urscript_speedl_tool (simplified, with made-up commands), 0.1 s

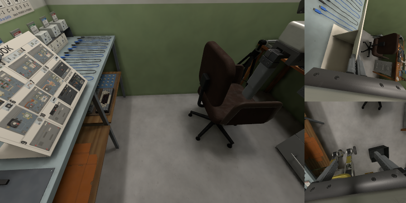R 258 173 192, 0 100 0, 100 0 2, 110. L -495 192 374, 40 76 51, 87 -49 5, 3. Base. Camera 1313, 0 73 69, 100 0 0

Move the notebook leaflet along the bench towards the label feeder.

right: speedl(in_tool([0.000, 0.000, 0.000, 0.00, 0.00, 0.00]), a=5)
right: rq_move(0)
left: speedl(in_tool([-0.017, -0.004, 0.015, 0.00, 0.00, 0.00]), a=5)
left: rq_move(254)
set_base([0.000, 0.000, 0.00])
